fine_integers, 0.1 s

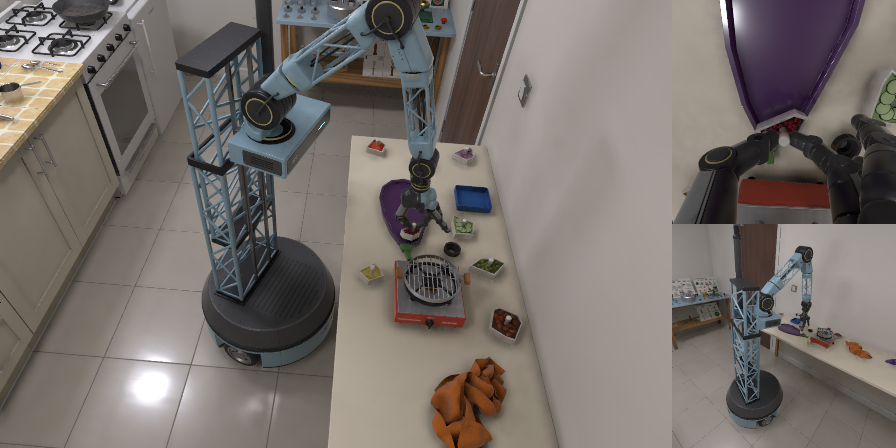R 579 47 87, 5 4 -100, 90 44 6, 9, tips 0 -17 175, 30 96 176, 0 15 177, -30 108 170. Base. Camera 732 -1133 1278, -24 65 -72, 92 40 5
57872,4697,8693,16531,26436,883,888,0,-1727,17472,3034,9569,17562,0,1492,17746,-3034,10805,17028,0,0,0

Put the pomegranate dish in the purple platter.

57883,4704,7279,16511,26422,905,0,0,-19,16673,3034,9531,17580,0,-1406,16344,-3034,10882,16962,0,0,-4
